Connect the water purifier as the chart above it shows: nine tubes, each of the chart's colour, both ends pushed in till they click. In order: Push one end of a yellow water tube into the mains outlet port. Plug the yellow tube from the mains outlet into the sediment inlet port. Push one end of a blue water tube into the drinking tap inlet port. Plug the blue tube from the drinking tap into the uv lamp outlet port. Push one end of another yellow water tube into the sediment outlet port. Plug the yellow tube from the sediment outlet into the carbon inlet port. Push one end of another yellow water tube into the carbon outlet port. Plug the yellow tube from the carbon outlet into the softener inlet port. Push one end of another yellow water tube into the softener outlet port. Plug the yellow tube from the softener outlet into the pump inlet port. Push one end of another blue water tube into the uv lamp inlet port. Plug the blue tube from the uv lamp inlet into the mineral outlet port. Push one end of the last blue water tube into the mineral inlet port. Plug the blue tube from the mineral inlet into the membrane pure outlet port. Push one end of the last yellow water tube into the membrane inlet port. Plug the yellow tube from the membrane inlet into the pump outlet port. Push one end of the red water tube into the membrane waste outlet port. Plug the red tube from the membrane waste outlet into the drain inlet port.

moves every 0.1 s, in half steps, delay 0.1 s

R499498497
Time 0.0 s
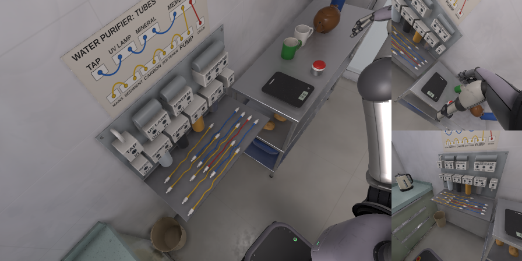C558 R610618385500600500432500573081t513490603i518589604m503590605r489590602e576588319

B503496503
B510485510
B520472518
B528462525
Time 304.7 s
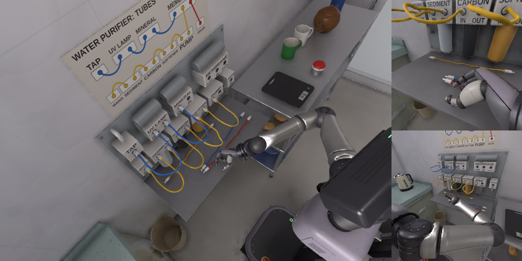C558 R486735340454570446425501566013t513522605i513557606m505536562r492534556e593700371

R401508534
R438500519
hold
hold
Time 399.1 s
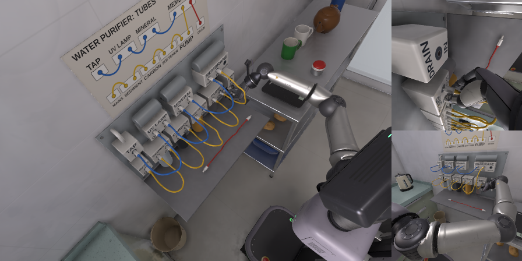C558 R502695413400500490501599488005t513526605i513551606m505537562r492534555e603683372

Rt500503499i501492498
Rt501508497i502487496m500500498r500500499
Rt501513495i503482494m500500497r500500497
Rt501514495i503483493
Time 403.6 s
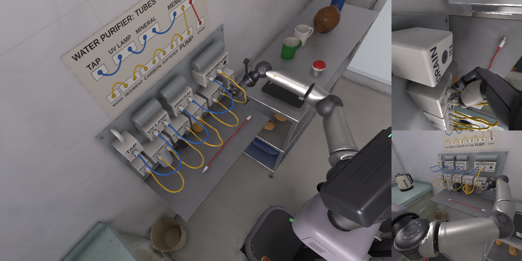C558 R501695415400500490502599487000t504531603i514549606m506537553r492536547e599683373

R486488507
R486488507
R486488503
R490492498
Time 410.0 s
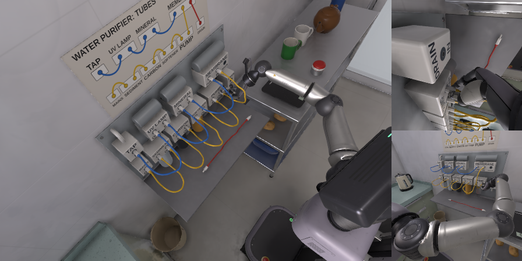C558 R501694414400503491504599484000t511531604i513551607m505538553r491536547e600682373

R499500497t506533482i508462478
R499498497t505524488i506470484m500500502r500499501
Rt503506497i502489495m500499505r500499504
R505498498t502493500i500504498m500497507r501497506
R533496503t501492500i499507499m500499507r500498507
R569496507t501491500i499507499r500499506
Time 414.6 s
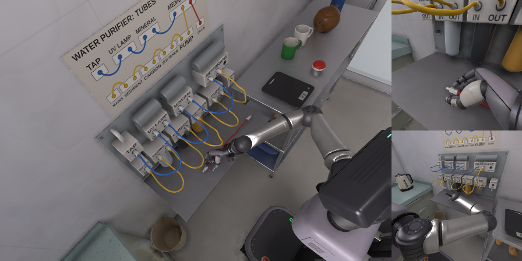C558 R477735340458571443420501560012t512522604i513557605m505537562r491534555e586696372

hold
hold
hold
R488510508502500501500
R480522516
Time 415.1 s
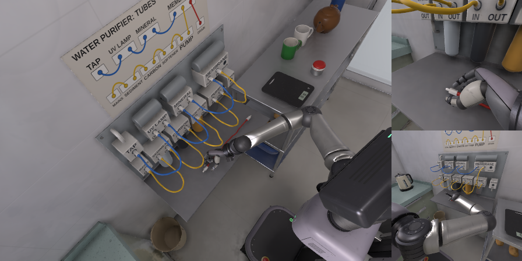C558 R477735340457571444421500561012t512522604i513557605m505537562r491534555e586696372

R479528515502502501500
R487528510
R495526502
R500522500
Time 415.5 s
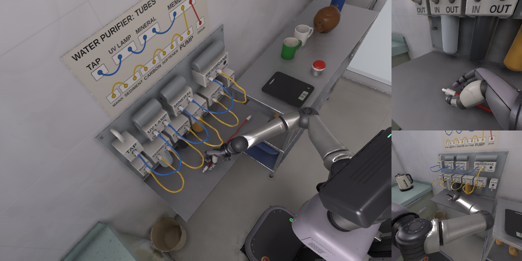C558 R474740342456571444421500561012t512522604i513557605m505537562r491534555e584698371

R499516497
hold
R499504497
hold
Rt500506499i501494499m500500499r500500499
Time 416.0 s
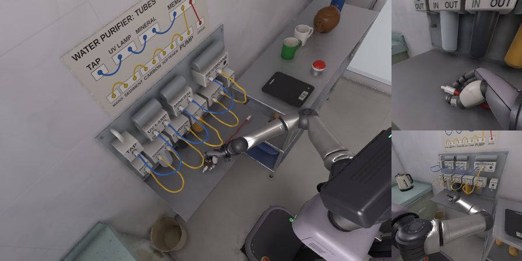C558 R474742342456571444421499561012t513522604i513557605m505537562r491534555e583699371

Rt500511497i501489497m500500497r500500497
Rt500514496i501487496
Ri501490497m500500497
Ri501492498m500500497r500500498
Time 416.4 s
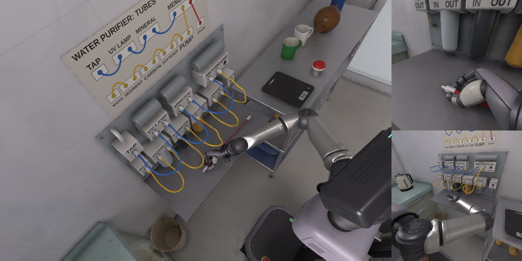C558 R474742342456571444421500561003t514528603i513551604m505537559r491534553e583699371

Rr500500498
Rt500509497i502491497m500500497r500500498
Rr500500498
hold
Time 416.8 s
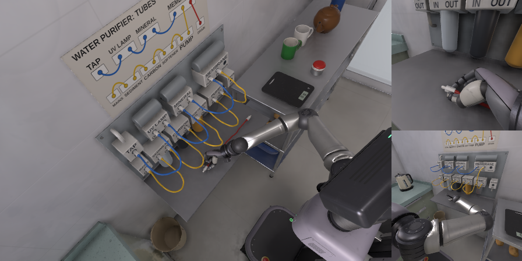C558 R474742342456571444421499561003t514528603i514550604m506537556r491534550e583699371

Rt500510498m500500498r500501498
Rt500507498i501493498
R499496497t500502499i500498499m500500499r500500501
R499492497t500499500i500501500m500500501
R500486496t500499500
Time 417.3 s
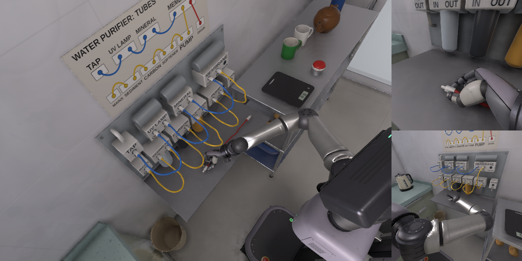C558 R474742342456571444421500561004t515528603i514551604m506537554r491534549e583699371

R502484496
R504482495
R505482493
R512476488
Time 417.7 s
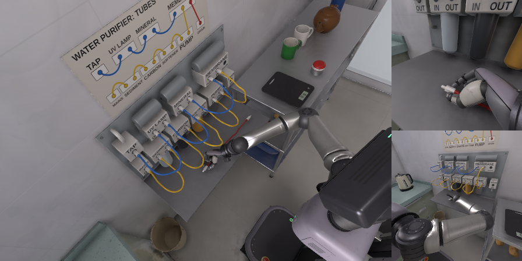C558 R474740342456571444421500561005t514527603i514552604m506537555r491534550e584698371

R518470484
R517474485
Rt500500499
R504494495500498500500
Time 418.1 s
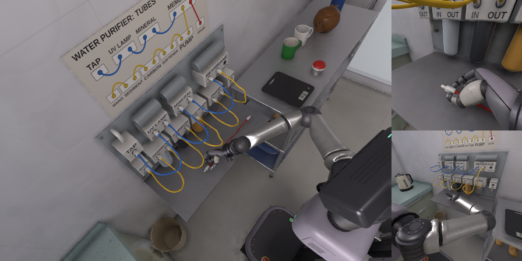C558 R477736340456571445421499562005t514527603i514552604m506537555r491534550e586696372

Rt500501499
hold
hold
Rt500500501
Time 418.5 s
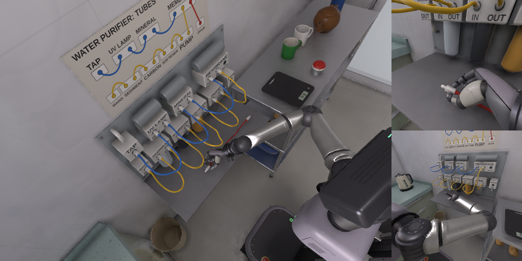C558 R477735340457571444421500561005t514527602i514552604m506537555r491534550e586696372

R502500494500496500500
R508502490501488498500
R510502491501486498500t500501500
R509500493
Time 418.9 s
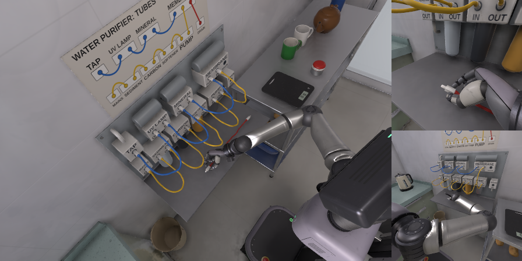C558 R478736339459571443419500558006t514526603i514552604m506537555r491534550e587694372

hold
hold
hold
R499498497
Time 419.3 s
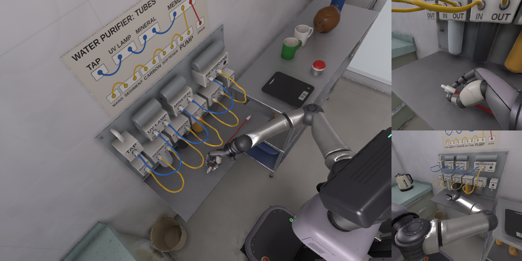C558 R479736339461571442417500556005t514527603i514552604m506537555r491534550e587694372

R499500497
R499512497
R499526497e499518497
R499534497e500528496
R501534498e502524496
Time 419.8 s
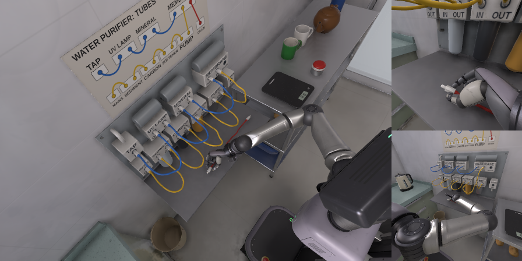C558 R479738339461571441417500556005t514527603i514552604m506537555r491534550e587696372

R500522500
hold
R499502497500500500500
R499500497
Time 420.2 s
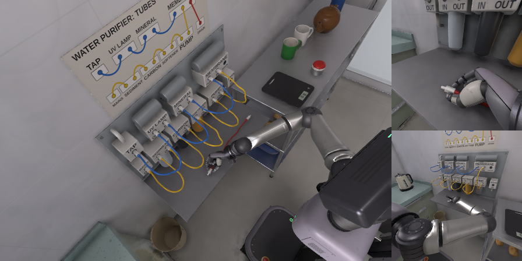C558 R479742339461571442417500556005t514527603i514552604m506537555r491534550e587698371

hold
hold
Rt500501499
Rt498497501i498500501m500500507r500500505
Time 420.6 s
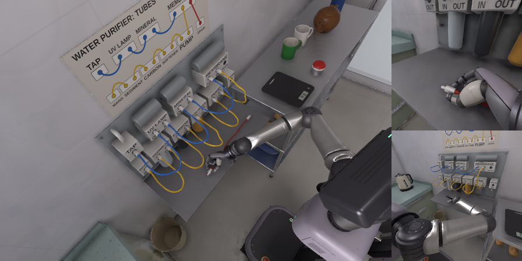C558 R479742339461571441417500556005t514527603i514552604m506537555r491534550e587698371

Rt499498501i499503501
Rt499505499i500497499m500500504r500500503
Rt500511497i501491497m500500498r500501498
Rt500512497i501490497
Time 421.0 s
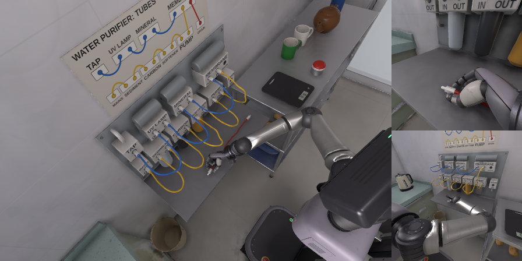C558 R479742339461571441417500556003t514528603i513551604m506537560r491534554e587698371

Rt500505499i501495499m500500497
Rt499502500i500498500m500500497r500500498
Rr500500498
Ri500497499m500500498r500500498
Rt500506499i501495499m500500498r500500498
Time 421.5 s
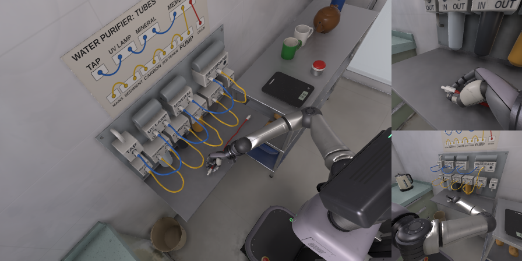C558 R479742339461571441417500556004t513528604i513551605m506537556r491535550e587698371

Rt500507498i501493498r500501498
R499498497t501512496i502489496m500501498
R499494497t501515494i503486494r500501498
R499488497t500513495i502487495m500501498
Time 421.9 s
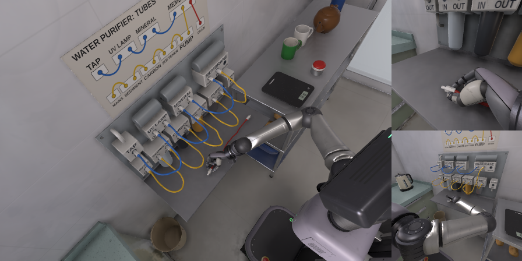C558 R479742339461571441417500556002t514529604i514551604m506537554r491536548e587697371

R499480497t500507498i500494498
R501480498t500505498
hold
Ri501494498
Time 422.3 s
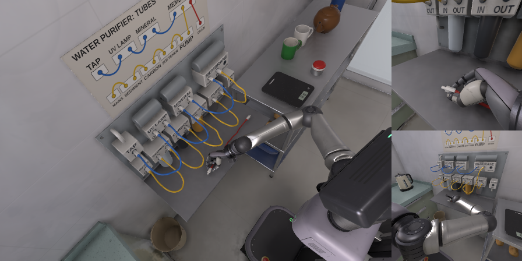C558 R479739339461571441417500556004t513528603i513551604m506538553r491536547e587696372

hold
hold
R499508497
R499518497
R499518497
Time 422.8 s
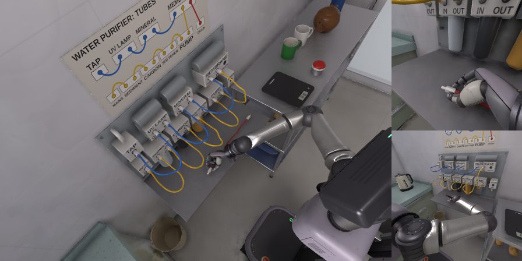C558 R479740339461571441417500556004t513528603i513551604m506538553r491536547e587696372

hold
hold
hold
Rt501507499
hold
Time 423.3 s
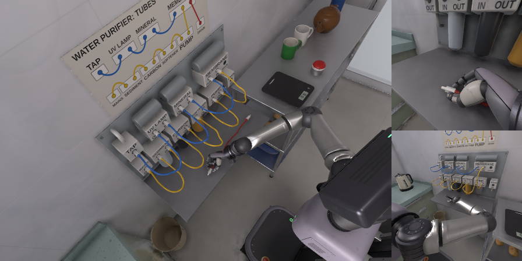C558 R479742339461571441417500556004t513528603i513551604m506538553r491536547e587697372

Rt500504499i500497499
Rt500500499i500499500
Rt500498499i500501500
Rt500497500i500503500
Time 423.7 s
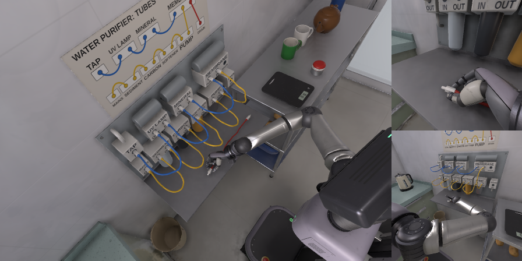C558 R479742339461571441417500556005t513528604i513552605m506538553r491536547e587697372

Rt500496500i500504500
Rt500496500
Rt500496500i500503500m500499504r500499504
Rt500496501i500503501m500498506r500498505
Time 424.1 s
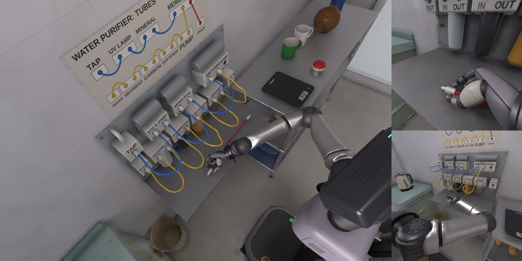C558 R479742339461571441417500556011t513523603i513556605m506538553r491536547e587697372

Rm499499507r500498506
Rm499500505r500499504
R499498497i500501500m500500502r500500503
R499496497m500500502r500500502
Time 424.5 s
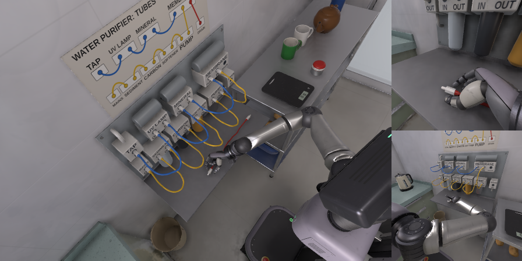C558 R479742339461571441417500556015t513520604i513559606m505536560r491534554e587697372

R499490497m500500502
R501482498
R503478497500498500500
R510478491500494500500
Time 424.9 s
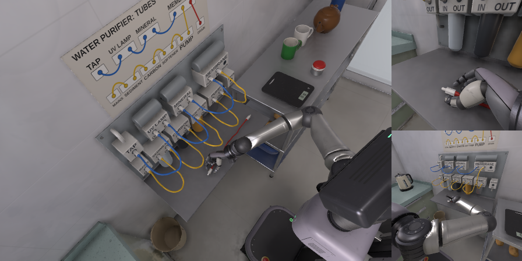C558 R479740339461571441417500555015t513520604i513559605m505536562r491534555e587696372

R513484490499492502500
hold
R505496493
hold
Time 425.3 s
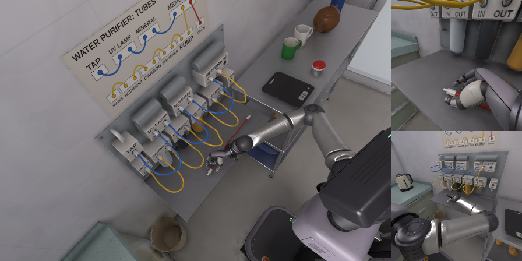C558 R481737338462570440415500553015t513520604i513559606m505536562r491534555e588694372

hold
hold
R492502503501500498500
R485506505
R485514505
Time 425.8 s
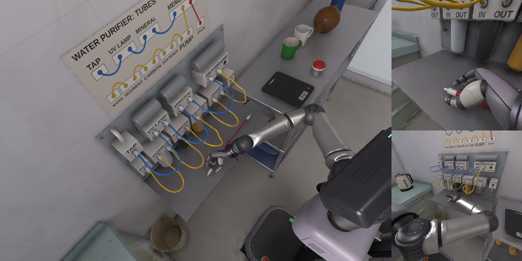C558 R480738338463571440415500552015t513520604i513559605m505536562r491534555e587694372

R490520502
R496522500
R498520499
R499514497
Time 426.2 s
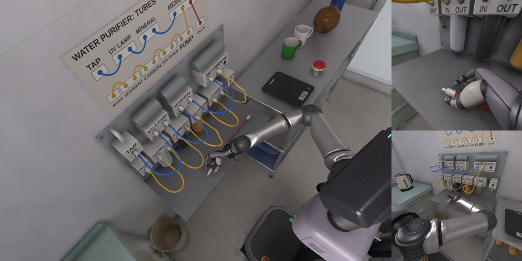C558 R479741339463571440415500552015t513520604i513559605m505536562r491534555e586695372

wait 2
Rt499499500
hold
Ri499499500
Rt499504500i499495500
hold
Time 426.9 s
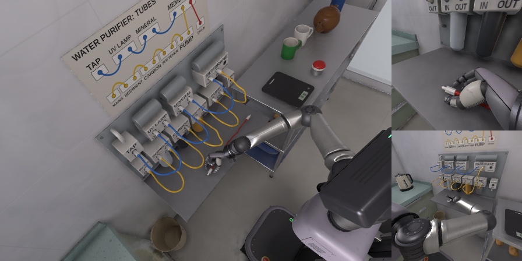C558 R479742339463571440415500552015t513520604i513559606m505536562r491534555e586695372

Rt499505500i500493500
Rt500504500i501493499
Rt500504500i501492499
Rt499504500i500493500
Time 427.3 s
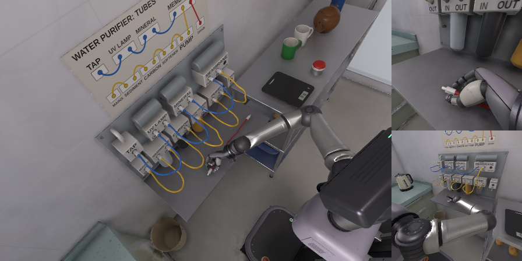C558 R479742339463571440415500552007t514525605i513553605m505536562r491534555e586695372

Rt499504500
Rt499503499i500498499
Rt500508497i501493497m500500499r500500499
Rt500514495i502488494m500500497r500500497
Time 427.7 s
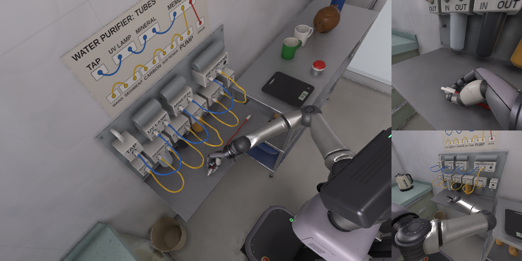C558 R479742339463571440415500552005t514526605i513550606m505536562r491534555e586695372

Ri502487495
R501502498t500514496i502487495m500500497
Rm500500497r500500498e503508499
Rr500500498
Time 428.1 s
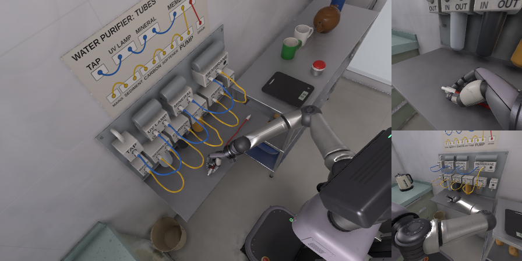C558 R479742339463571440415500552003t514527604i513549605m505537559r492534552e586696372

hold
Rm500500497r500500498
R501500498
R501490498
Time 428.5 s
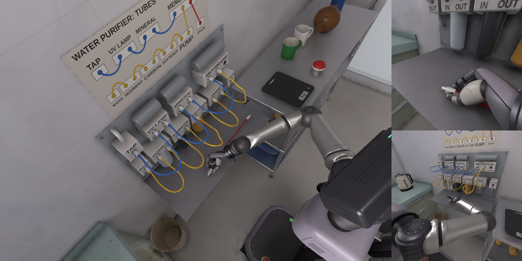C558 R479742339463571440415500552003t514527604i513549605m505537556r492534550e586696372

R502478496500500500500m500500498r500501498
R504460491490502509500t500511496i502489496m500501498
R507446483480506518500t500507498i501493498
R515434474472508525500t501506498i501494498r500501499
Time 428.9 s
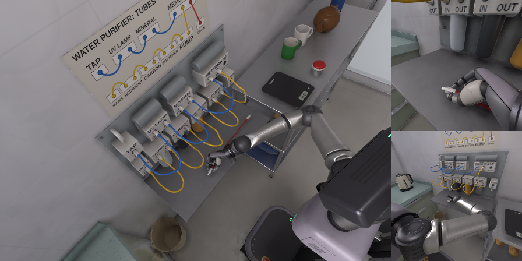C558 R479738338461568438415500553003t513527604i513549605m505537553r491535548e588695372

R521424465468510530500m500500501r500501500
R527412457467510532500
R530402454468510534500r500500501e554552486
R528390453469510537500t500508498i501493498
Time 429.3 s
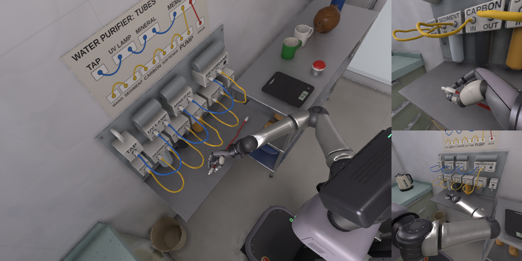C558 R482725332448549430419496558004t513527604i513549605m505537554r491535548e596701371

R525384456470510540500t501509497i502491497
R521376461470510540500t501511497i502490496m500500499r500501499
R515370465470510540500t501512497i502488496
R510366472471512538500t501513496i501487495e485558479
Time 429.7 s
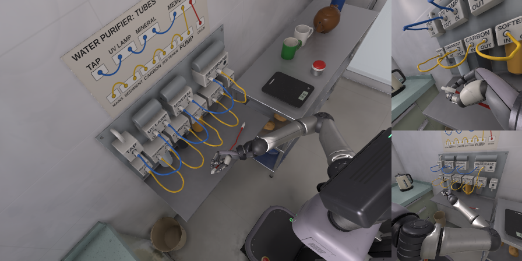C558 R486705326436525427424490564004t513527604i514549605m505537554r491536548e601709368

R505362478472512536500t502514496i502487495e470544483
R504362484473512532500e461516495
R504362491475510529500e459484509
R506370496477510523500t501511497i501488496e464458519
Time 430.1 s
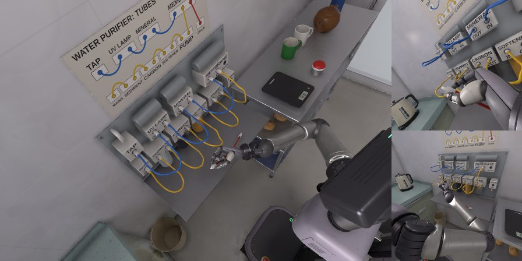C558 R487682322429501430430486570003t514528604i514549605m505537553r491536547e596713367

R508380501480508518500t501509497i501490496e471444523
R510392506484508513500t501511496i501488496e482432523
R511402511487506510500t501513495i502487495e492432520
R514408514490506509500t501509497i501492497e501428518
